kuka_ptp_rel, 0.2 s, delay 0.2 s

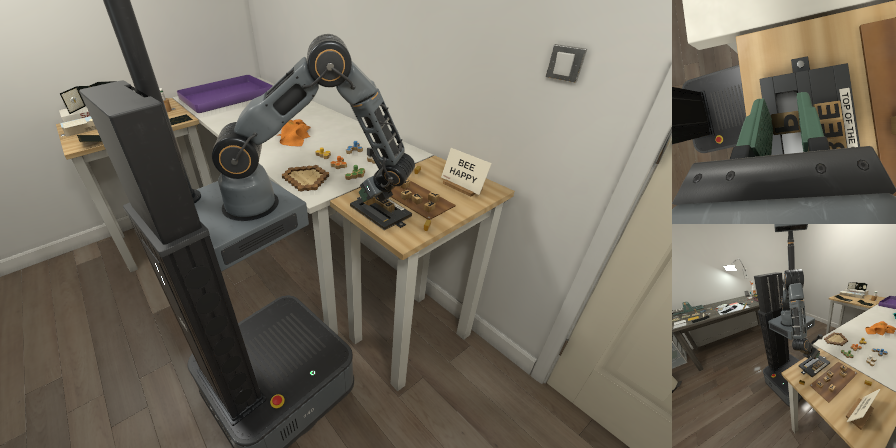R joints 37 44 111 43 59 25, 406 -122 66, 7 68 -73, 99 -10 0, 29. Torso joints 513. Base. Camera -316 -840 702, 51 63 -59, 75 -66 -5

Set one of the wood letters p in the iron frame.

PTP_REL {A1 0.02, A2 1.81, A3 -0.71, A4 0.47, A5 -0.80, A6 -0.92}
GRIP(0.0)
